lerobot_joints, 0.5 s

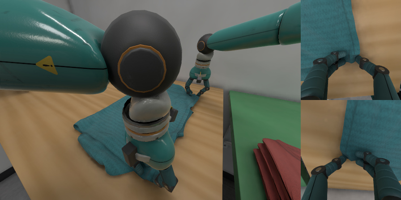R joints 71 45 -66 43 76 -71 -42, 624 -382 20, 14 -10 -98, 57 82 0, 22, tips 0 -20 145, 12 19 146, -12 19 146. L joints 77 21 -82 106 -114 82 -46, 313 -55 18, 6 -5 -100, -84 -54 -2, 21, tips 0 18 145, 12 -19 147, -12 -20 146. Torso joints 487. Base. Head -15 30. Camera 195 -23 269, 84 -22 -50, -26 -97 0
{"right_j1.pos": 71.5, "right_j2.pos": 45.0, "right_j3.pos": -66.0, "right_j4.pos": 42.8, "right_j5.pos": 75.7, "right_j6.pos": -71.0, "right_j7.pos": -42.0, "right_grip.pos": 18, "right_thumb_x.pos": 0.0, "right_thumb_y.pos": -20.1, "right_thumb_z.pos": 145.1, "right_index_x.pos": 11.5, "right_index_y.pos": 19.0, "right_index_z.pos": 146.1, "right_middle_x.pos": -11.5, "right_middle_y.pos": 19.2, "right_middle_z.pos": 146.2, "left_j1.pos": 77.4, "left_j2.pos": 21.2, "left_j3.pos": -82.2, "left_j4.pos": 106.2, "left_j5.pos": -114.0, "left_j6.pos": 82.2, "left_j7.pos": -45.9, "left_grip.pos": 16, "left_thumb_x.pos": 0.0, "left_thumb_y.pos": 18.3, "left_thumb_z.pos": 145.5, "left_index_x.pos": 11.5, "left_index_y.pos": -18.6, "left_index_z.pos": 147.0, "left_middle_x.pos": -11.5, "left_middle_y.pos": -20.1, "left_middle_z.pos": 146.3, "t1.pos": 486.8, "forward.pos": 0.0, "left.pos": 0.0, "turn_left.pos": 0.0, "pan.pos": -14.9, "tilt.pos": 29.9}

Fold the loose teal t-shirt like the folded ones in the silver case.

{"right_j1.pos": 71.4, "right_j2.pos": 44.7, "right_j3.pos": -66.2, "right_j4.pos": 42.7, "right_j5.pos": 75.4, "right_j6.pos": -71.0, "right_j7.pos": -41.7, "right_grip.pos": 7, "right_thumb_x.pos": 0.0, "right_thumb_y.pos": -12.6, "right_thumb_z.pos": 145.1, "right_index_x.pos": 11.5, "right_index_y.pos": 13.4, "right_index_z.pos": 146.7, "right_middle_x.pos": -11.5, "right_middle_y.pos": 11.8, "right_middle_z.pos": 146.3, "left_j1.pos": 77.4, "left_j2.pos": 21.3, "left_j3.pos": -82.2, "left_j4.pos": 105.6, "left_j5.pos": -113.8, "left_j6.pos": 81.8, "left_j7.pos": -46.5, "left_grip.pos": 3, "left_thumb_x.pos": 0.0, "left_thumb_y.pos": 8.9, "left_thumb_z.pos": 145.5, "left_index_x.pos": 11.5, "left_index_y.pos": -8.6, "left_index_z.pos": 146.9, "left_middle_x.pos": -11.5, "left_middle_y.pos": -13.0, "left_middle_z.pos": 147.1, "t1.pos": 486.3, "forward.pos": 0.0, "left.pos": 0.1, "turn_left.pos": 0.0, "pan.pos": -14.8, "tilt.pos": 29.9}
